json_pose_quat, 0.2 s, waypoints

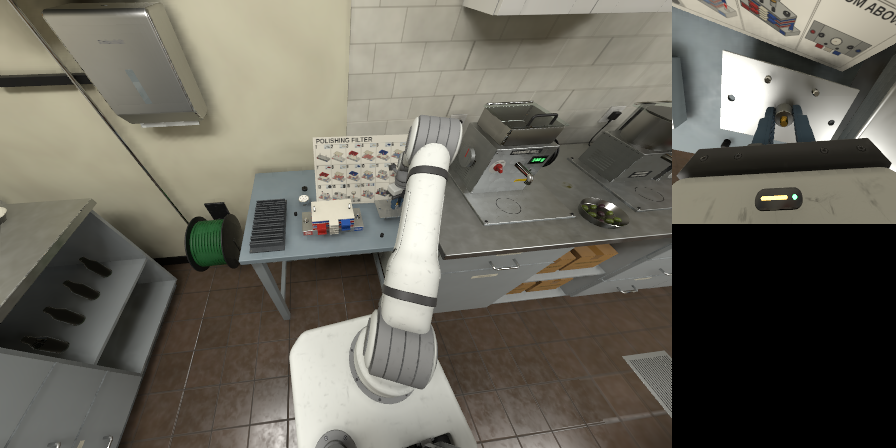R 616 -293 906, -1 1 -100, 24 -97 -1, 23. Base. Camera -1 132 1620, 62 -15 -77, -23 -97 0
{"arm": {"position": [0.616, -0.293, 0.906], "rotation": [0.004, -0.993, -0.121, 0.004], "gripper": 0.023}, "base": [0.000, 0.000, 0.000]}

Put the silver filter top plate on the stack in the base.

{"arm": {"position": [0.620, -0.290, 0.940], "rotation": [0.002, -0.972, -0.234, 0.000], "gripper": 0.000}}
